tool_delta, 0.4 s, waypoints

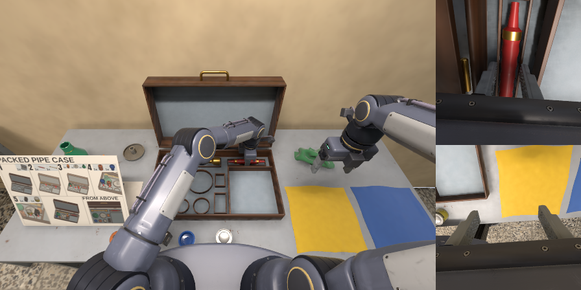R 333 498 303, 0 100 0, 100 0 0, 87. L 135 770 515, 0 100 0, 0 0 -100, 33. Base. Head 0 52. Camera 800, 0 79 62, 100 0 0

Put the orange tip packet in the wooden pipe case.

R500500500 L500500496500500500497 B500500500
